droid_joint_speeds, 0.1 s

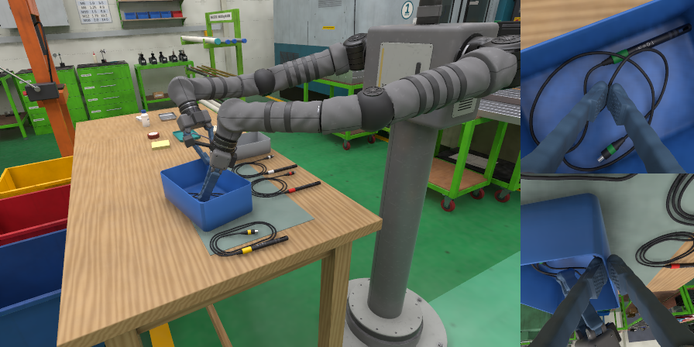R joints 70 33 -56 52 -119 114 58, 655 -235 91, -9 58 -81, -99 -16 -1, 2. L joints 77 -8 -81 41 -137 76 7, 729 -112 40, 37 -19 -91, -37 -93 4, 1. Camera 956 670 487, -42 -80 -43, -87 49 -5

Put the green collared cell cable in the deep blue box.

[0.00, 0.00, 0.00, 0.00, 0.00, 0.00, 0.00, 1.00, 0.00, 0.00, 0.00, 0.00, 0.00, 0.00, 0.00, 0.79]
